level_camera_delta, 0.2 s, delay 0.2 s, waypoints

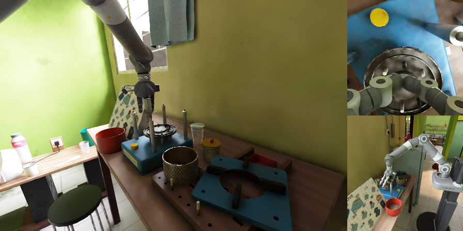R -135 214 715, 0 100 0, -25 0 97, 0, tips 0 -15 173, 30 121 160, 0 6 173, -30 119 162. Base. Camera 400, -2 28 96, 100 7 0

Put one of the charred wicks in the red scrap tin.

R498522499501500500516t500495502i500503498m500513505r500508494 B500500500
